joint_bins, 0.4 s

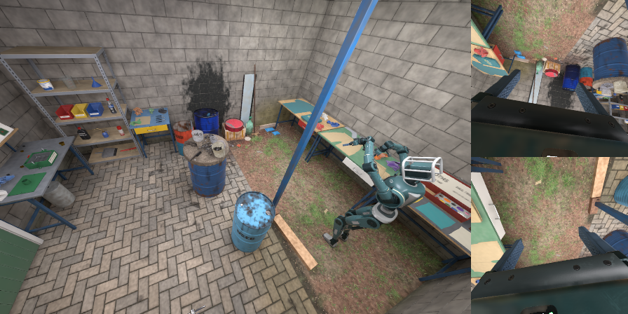R joints 120 49 -81 113 -68 106 -112, 381 -189 459, 18 1 -98, -1 100 1, 110. L joints 125 11 -92 65 88 -79 48, 605 14 563, 67 -10 -74, 15 99 0, 110. Torso joints 466. Base. Camera 213 1807 1540, 58 -44 -69, -55 -83 7

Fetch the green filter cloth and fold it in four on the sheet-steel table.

128 128 128 128 128 128 128 255 128 128 128 128 128 128 128 255 128 108 143 173
